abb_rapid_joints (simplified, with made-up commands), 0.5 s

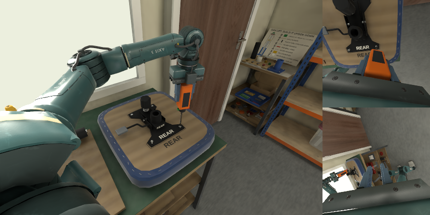R joints 66 97 -57 101 -54 74 30, 403 -419 292, 34 54 -77, -33 -70 -64, 24. L joints 88 46 -78 81 -92 101 89, 528 282 235, -2 0 -100, 81 -59 -1, 42. Torso joints 416. Base. Head 38 38. Camera 95 52 557, 62 49 -61, 62 -79 0
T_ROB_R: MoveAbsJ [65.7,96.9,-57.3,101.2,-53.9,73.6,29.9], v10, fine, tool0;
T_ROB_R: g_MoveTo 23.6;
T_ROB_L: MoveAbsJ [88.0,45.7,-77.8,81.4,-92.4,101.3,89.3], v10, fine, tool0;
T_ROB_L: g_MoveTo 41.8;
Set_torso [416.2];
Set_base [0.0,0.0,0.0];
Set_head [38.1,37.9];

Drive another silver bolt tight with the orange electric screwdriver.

T_ROB_R: MoveAbsJ [65.7,96.4,-57.1,101.0,-54.3,73.8,30.3], v10, fine, tool0;
T_ROB_L: MoveAbsJ [86.7,46.3,-78.3,82.1,-93.0,99.7,88.7], v20, fine, tool0;
T_ROB_L: g_MoveTo 32.5;
